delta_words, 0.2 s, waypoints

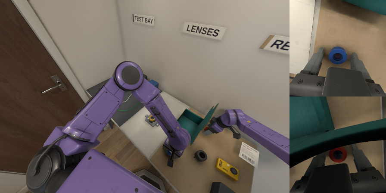R 434 637 287, -11 99 12, 74 0 67, 68. L 151 639 154, 0 100 0, 80 0 -61, 68. Base. Camera 657, 0 73 68, 100 0 0

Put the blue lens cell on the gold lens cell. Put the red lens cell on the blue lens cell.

R right 1 near 1 close 38 L right 0 close 38 B500500500
